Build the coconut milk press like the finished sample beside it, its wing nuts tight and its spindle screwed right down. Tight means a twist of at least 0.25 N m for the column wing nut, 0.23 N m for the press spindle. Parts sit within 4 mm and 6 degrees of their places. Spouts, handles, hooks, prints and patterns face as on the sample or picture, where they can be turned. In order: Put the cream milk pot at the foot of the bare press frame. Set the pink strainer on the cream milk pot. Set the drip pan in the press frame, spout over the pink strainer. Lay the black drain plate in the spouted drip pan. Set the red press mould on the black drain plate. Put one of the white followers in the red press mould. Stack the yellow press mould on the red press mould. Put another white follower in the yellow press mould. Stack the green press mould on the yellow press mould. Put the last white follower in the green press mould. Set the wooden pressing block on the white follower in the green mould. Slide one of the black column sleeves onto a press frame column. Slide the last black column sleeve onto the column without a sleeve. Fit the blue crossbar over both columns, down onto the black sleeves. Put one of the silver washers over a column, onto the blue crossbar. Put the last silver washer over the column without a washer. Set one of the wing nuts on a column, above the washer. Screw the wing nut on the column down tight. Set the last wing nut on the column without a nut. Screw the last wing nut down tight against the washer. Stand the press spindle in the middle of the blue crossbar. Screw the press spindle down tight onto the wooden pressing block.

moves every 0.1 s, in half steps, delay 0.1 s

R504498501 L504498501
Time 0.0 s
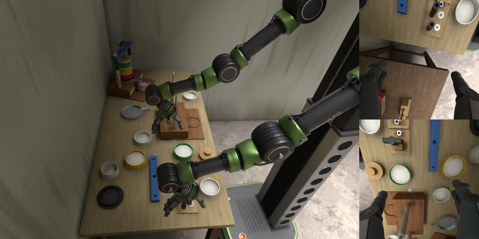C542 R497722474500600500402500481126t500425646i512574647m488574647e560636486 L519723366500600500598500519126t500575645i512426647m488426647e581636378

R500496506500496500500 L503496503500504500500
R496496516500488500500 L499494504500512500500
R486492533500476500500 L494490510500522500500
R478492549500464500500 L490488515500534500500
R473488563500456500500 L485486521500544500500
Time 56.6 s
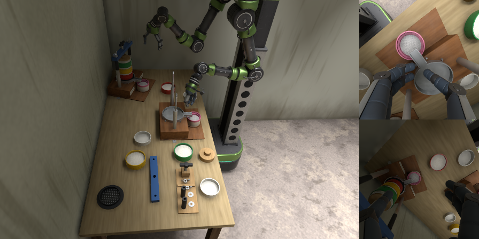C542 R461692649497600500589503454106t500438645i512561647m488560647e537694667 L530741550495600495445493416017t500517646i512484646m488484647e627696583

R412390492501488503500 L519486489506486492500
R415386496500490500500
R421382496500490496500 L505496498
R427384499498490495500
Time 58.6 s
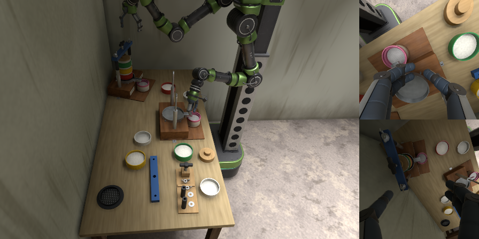C542 R432655625500600500594500465106t500438645i512561647m488560647e502665640 L531737525500600500454500411017t500517646i512484646m488484647e621697567

B512561501
B513565501
B513567501
B513568501
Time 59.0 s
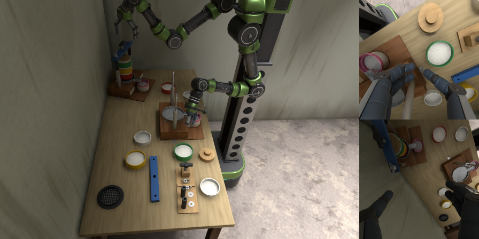C542 R429655598500600500594500466106t500438645i512561647m488560647e499665614 L529737498500600500455500411017t500517646i512484646m488484647e619697540

B513569501
B514568501
B513566501
B512563501
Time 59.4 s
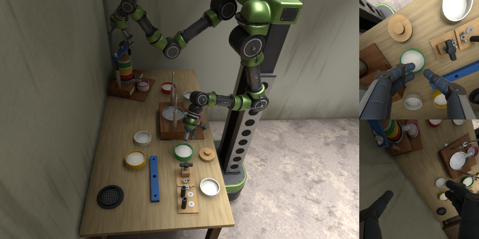C542 R426655567500600500594500466106t500438645i512561647m488560647e496665584 L526737468500600500455500411017t500517646i512484646m488484647e616697511

B512560501
B511555501
B510550501
B508544500
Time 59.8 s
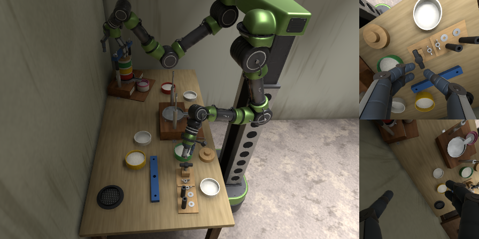C542 R423655541500600500594500466106t500438645i512561647m488560647e493665558 L524738442500600500455500411017t500517646i512484646m488484647e614697485

B507537500
B506529500
B504521501
L502498505 B502512501
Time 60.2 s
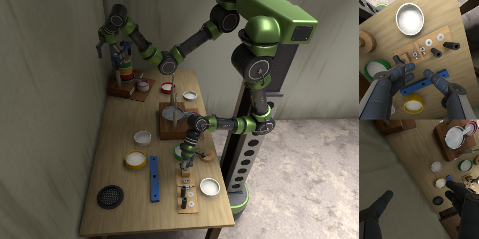C542 R422655526500600500594500466106t500438645i512561647m488560647e492665541 L523738427500600500455500411017t500517646i512484646m488484647e612697468

B501505500
hold
hold
hold
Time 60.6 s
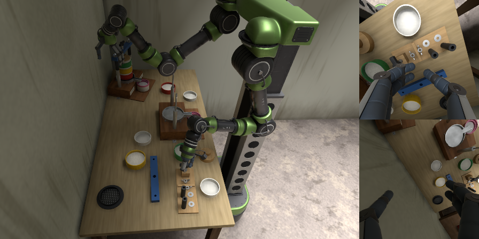C542 R422655525500600500594500466106t500438645i512561647m488560647e491665538 L522737426500600500455500411017t500517646i512484646m488484647e612697465

hold
hold
hold
hold
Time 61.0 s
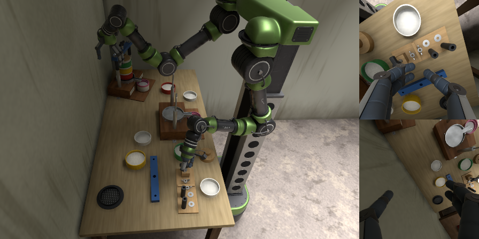C542 R422655524500600500594500466106t500438645i512561647m488560647e491665538 L522738425500600500455500411017t500517646i512484646m488484647e612697465

hold
E497500
E479500
E449500
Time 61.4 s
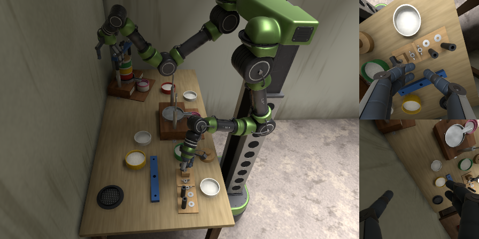C542 R422655524500600500594500466106t500438645i512561647m488560647e491665538 L522737425500600500455500411017t500517646i512484646m488484647e612697465

E416500
E392500
E386500
E400500
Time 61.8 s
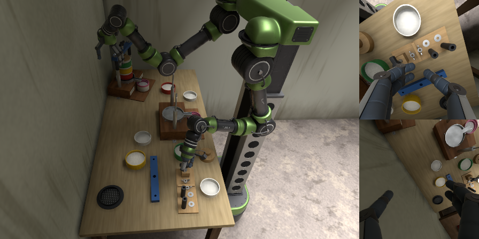C542 R422655524500600500594500466106t500438645i512561647m488560647e491665538 L522738425500600500455500411017t500517646i512484646m488484647e612697465

E431500
hold
hold
hold
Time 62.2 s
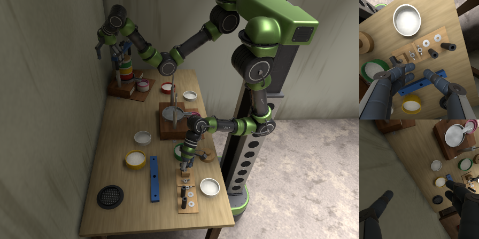C542 R422655524500600500594500466106t500438645i512561647m488560647e491665538 L522738425500600500455500411017t500517646i512484646m488484647e612697465

hold
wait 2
R498500521500504502500 L486504499500502500500t500502500i500498500m500498500
R493502542501506504500 L464510494500504500500t500510500i500490500m500490500
R486506578501512508500 L431522488500506500500t500518500i500482500m500482500
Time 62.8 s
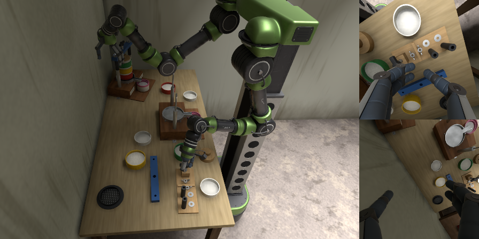C542 R422655525500600500594500466106t500438645i512561647m488560647e491665538 L522738425500600500455500411017t500518646i512483646m488483647e612697465

R479508609502518510500 L403530483500510500500t500524500i500476500m500476500
R475510631502522510500 L385536480500512500500t500526500i500473500m500473500
R477508640501526508500 L376536478500512502500t500527500i500472500m500472500
R479506644501526506500 L374538478498512502500t500527500i500474500m500472500
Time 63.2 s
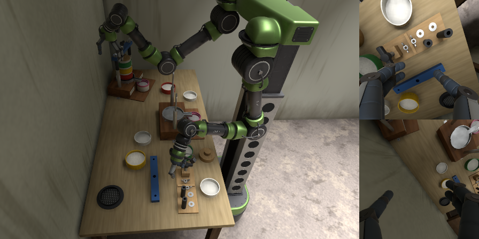C542 R418657539495600501591505458106t500438645i512561647m488560647e491668545 L509742423501600500451501413065t500542646i512460647m488460647e599702461

R484504645498528502500 L374538478498512502500t500519499i500481499m500481499
R490500646498528498500 L374538478500512502500
R492496646495530497500 L372538477500512502500
R494494645495530495500 L372538477500512500500i500498500
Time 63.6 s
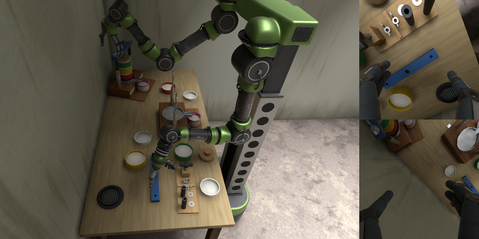C542 R415658562494600501583506445106t500438645i512561647m488560647e489668557 L488749419500600500445500416118t500568646i512433647m488433647e581705456

R496494645497528494500 L372538477498514500500m500499500
R496492647497528496500 L372538477498514502500
R498492647498526498500 L374538476500512502500
R496492645498526500500 L374538476500512502500
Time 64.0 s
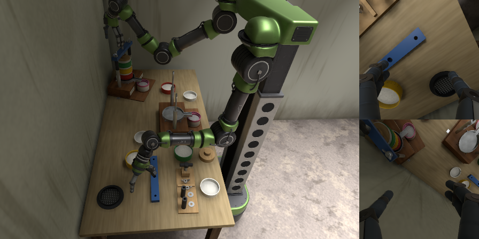C542 R414657586497600499574502432106t500438645i512561647m488560647e487665570 L467755416501600500439500420121t500569645i512431647m488432647e562704451

R496492645500526500500 L374538476500512502500
R494494643502526498500 L374538476498512502500
R492494644502524498500 L378536477498512502500
R491494642502524498500 L399530482500510502500
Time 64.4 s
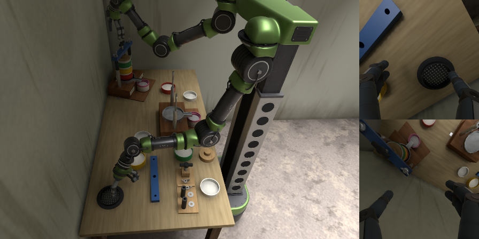C542 R412656609497600499563501422106t500438645i512561647m488560647e486660582 L447762412501600500434501425121t500569645i512431647m488432647e542699446

R490494638502522498500 L425522487500508502500
R493494617502520498500 L456512492
R496494590502516498500
R499494553
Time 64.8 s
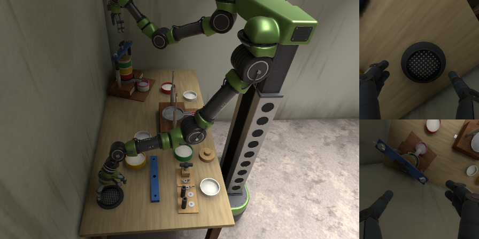C542 R410656631499600499553500415106t500438645i512561647m488560647e485653593 L432766409501600500431500428121t500569645i512431647m488432647e527691442

R503496526
hold
hold
hold
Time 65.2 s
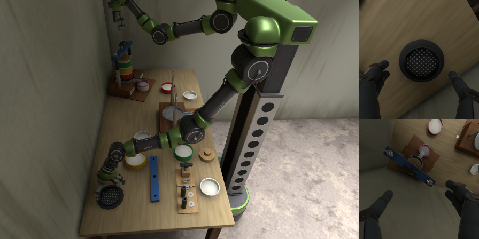C542 R410655638500600500549500413106t500438645i512561647m488560647e484650596 L432766409500600500430500428121t500569645i512431647m488432647e526690442

hold
hold
R504496497
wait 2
L497514496
L493530493
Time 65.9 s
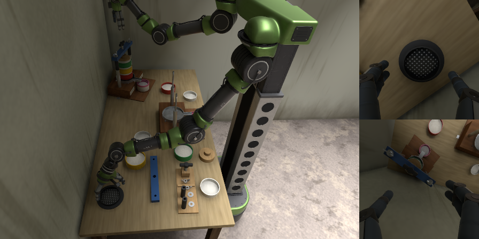C542 R410655638500600500549500413106t500438645i512561647m488560647e484650596 L431767409500600500430500428121t500569645i512431647m488432647e526690442

L493548493
L495556495
L499548496
L502536500
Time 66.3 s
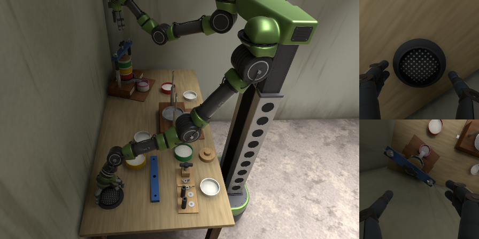C542 R410655638500600500549500413106t500438645i512561647m488560647e484650596 L430774408500600500430500428121t500569645i512431647m488432647e522687441

L502520500
hold
hold
hold
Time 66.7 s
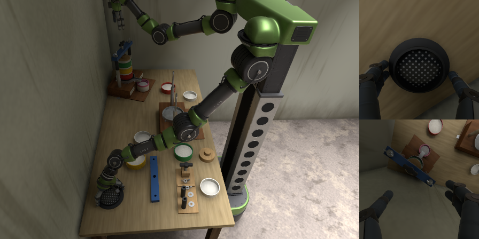C542 R410655638500600500549500413106t500438645i512561647m488560647e484650596 L430778408500600500430500428121t500569645i512431647m488432647e519685440

L504498499
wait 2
Lt500495500i500505500m500505500
hold
Lt500495500i500505500m500504500
Lt500495500i500504500m500504500
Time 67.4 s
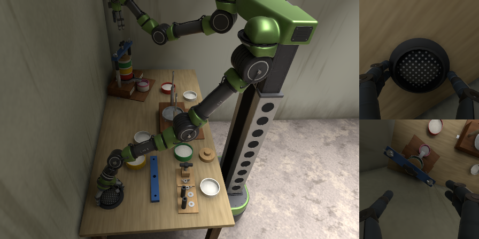C542 R410655638500600500549500413106t500438645i512561647m488560647e484650596 L430778408500600500430500428113t500566645i512435647m488436647e519685440

Lt500495500i500504500m500504500
Lt500495500i500504500m500504500
Lt500495500i500504500m500504500
Lt500495500i500505500m500504500
Lt500495500i500505500m500504500
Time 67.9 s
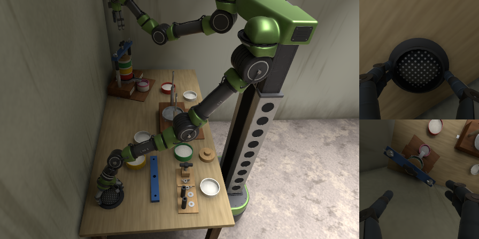C542 R410655638500600500549500413106t500438645i512561647m488560647e484650596 L430778408500600500430500428098t500557645i512442647m488442647e519685440

Lt500499500i500501500m500500499
Lt500494501i500504501m500504501
Lt500488501i500508501m500508501
Lt500484501i500511502m500511502
Li500512501m500511501
L504488499i500513501m500513501
L504468501
L512446520500502500500
L527426550500506502500
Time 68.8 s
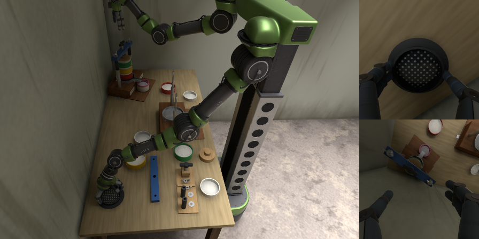C542 R410655638500600500549500413106t500438645i512561647m488560647e484650596 L430777408500600500430500428095t500555646i512443647m488443647e520686440

L545418581500508500500
L557420603500510500500
L563426613500510500500
L564434618502510500500
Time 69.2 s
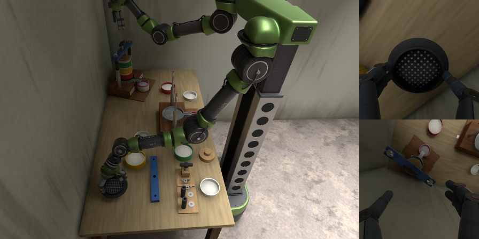C542 R410655638500600500549500413106t500438645i512561647m488560647e484650596 L435765418500600499428499431095t500555646i512443647m488443647e532695446

L565438620502510500500
L565442622502512500500
L565444622502512498500
L565444622500510498500
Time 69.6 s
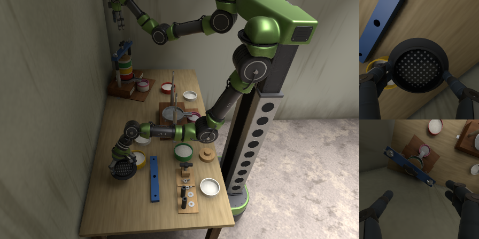C542 R410655638500600500549500413106t500438645i512561647m488560647e484650596 L445755438499600500424499435095t500555646i512443647m488443647e546700453

L563444625500508498500
L561444625502508500500
L559444625502508500500
L559444625502508500500
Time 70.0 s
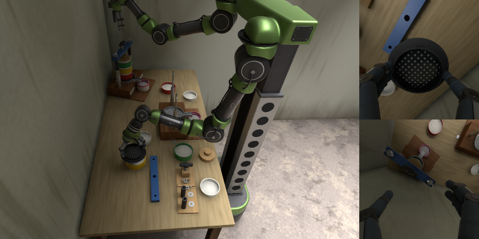C542 R410655638500600500549500413106t500438645i512561647m488560647e484650596 L455746457499600499421499439095t500555646i512443647m488443647e554703457

L557444626
L557446626500506498500
L555446626
L554446628502504500500
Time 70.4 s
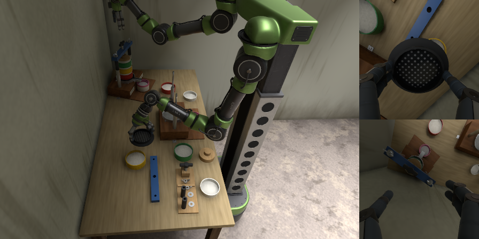C542 R410655638500600500549500413106t500438645i512561647m488560647e484650596 L464737478499600499419499442095t500555646i512443647m488443647e558703460

L552446629502504500500
L552448631
L550452631502504500500
L549456633
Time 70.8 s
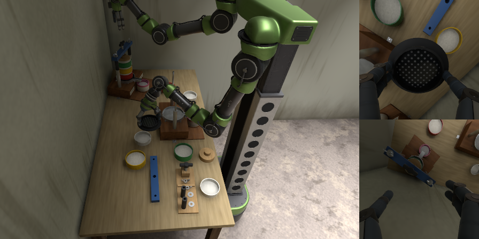C542 R410655638500600500549500413106t500438645i512561647m488560647e484650596 L472729498499600500417499444095t500555646i512443647m488443647e556703465

L547460636500504498500
L545464636500504498500
L547476636
L551494633502504500500
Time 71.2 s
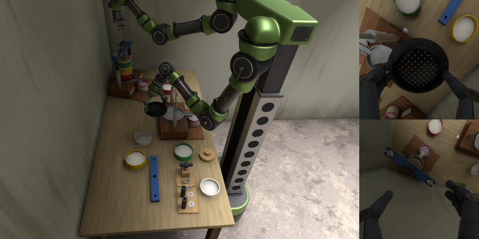C542 R410655638500600500549500413106t500438645i512561647m488560647e484650596 L479722520499600499416499445095t500555646i512443647m488443647e553700475

L561522623502504500500
L572552605502504500500
L580578583502504500500
L582596562
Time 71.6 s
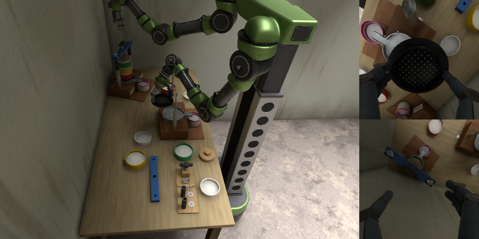C542 R410655638500600500549500413106t500438645i512561647m488560647e484650596 L488724541500600499415499447095t500555646i512443647m488443647e552697484

L577596543
L562582527500502500500
L543558515
L525534506
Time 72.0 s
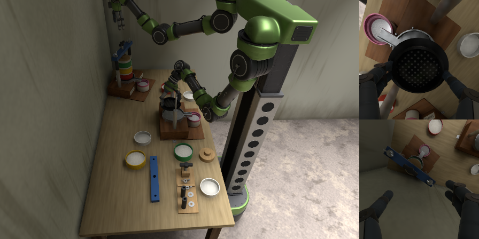C542 R410655638500600500549500413106t500438645i512561647m488560647e484650596 L500739549500600500414499448095t500555646i512443647m488443647e558698484

hold
hold
L502498498502500500500
hold
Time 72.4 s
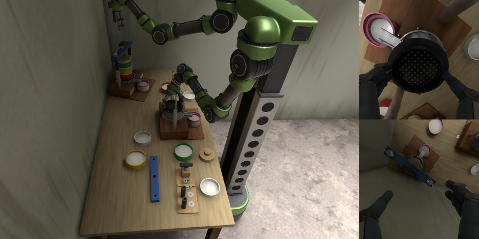C542 R410655638500600500549500413106t500438645i512561647m488560647e484650596 L503744550500600499414499449095t500555646i512443647m488443647e559699484

hold
L506508491
L509522482
L510538478
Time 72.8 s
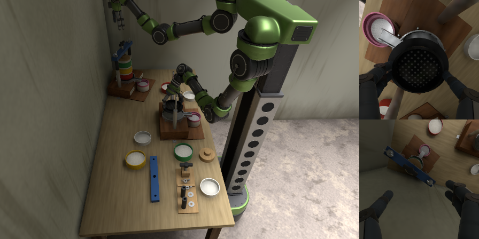C542 R410655638500600500549500413106t500438645i512561647m488560647e484650596 L503744550500600500414500449095t500555646i512443647m488443647e559699483

L510548478
L507542484
L504534491
L503524495
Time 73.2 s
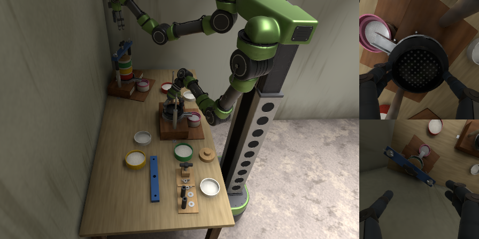C542 R410655638500600500549500413106t500438645i512561647m488560647e484650596 L504750547500600500414500449095t500555646i512443647m488443647e561700480

L502518498
L502516498
L502518498
L502520498
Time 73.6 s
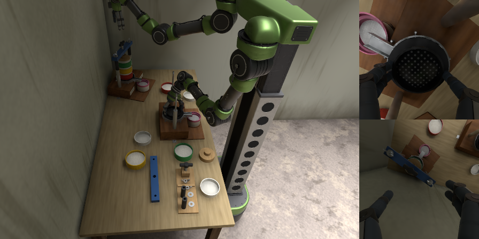C542 R410655638500600500549500413106t500438645i512561647m488560647e484650596 L504754547500600500414500449095t500555646i512443647m488443647e561700480

L502518498
hold
hold
hold
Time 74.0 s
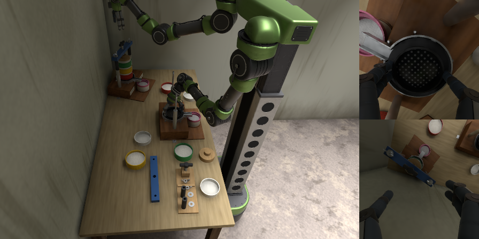C542 R410655638500600500549500413106t500438645i512561647m488560647e484650596 L504757546500600500414500449095t500555646i512443647m488443647e561700479

hold
R516512501498504500500t500496500i500504500m500505500 L502500498500502500500t500489501i500509501m500509501
R529530505496508501500t500488500i500512500m500513500 Lt500496500i500503500m500503500
R553558513494514501500 L502498498t500501500i500499500m500499500
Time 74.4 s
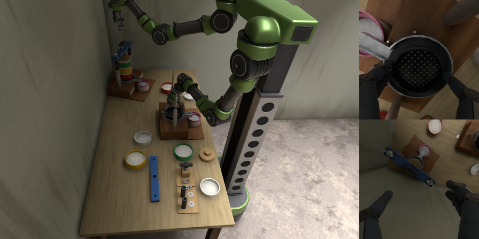C542 R411656638500600499549500413111t500435645i512563647m488563647e484650596 L504758546500600500414500449096t500555646i512443647m488443647e561701479

R571580520492520501500 L502492500t500502500i500498500m500498500
R584596523490526500500m500501500 L502476500
R590602524488528500500 L500454500
R594604524488528500500 L487420504500502500500t500502500m500501500
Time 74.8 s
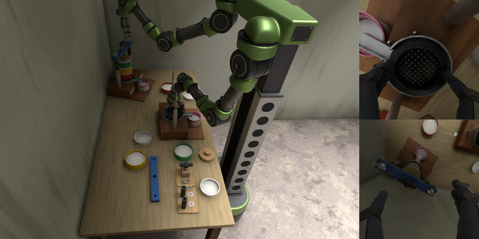C542 R421669641499600495538496408126t500426645i512573647m488573647e491661597 L504756547500600500414500449100t500557645i512440647m488440647e561701479

R595604521488528500500 L469392510502506500500i500502500
R595604521487530498500 L449376509502510498500i500501500
R597604521487530496500 L435376500502512498500
R597604517489532496500 L426388473500510502500
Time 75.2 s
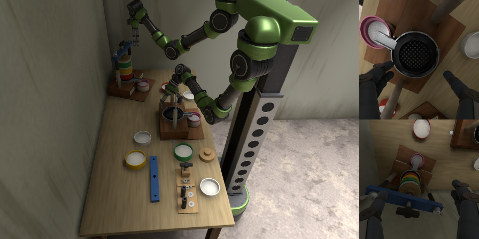C542 R436686645497599488523489403126t500426645i512573647m488573647e503674598 L499740548501600501412501452101t500559646i512441647m488441647e559699482

R596606515493532495500 L424406439499508504500
R595606509497534494500 L428430403499506504500
R594606501503534491500 L437454379499504504500
R591608496506536491500 L451484365502502502500
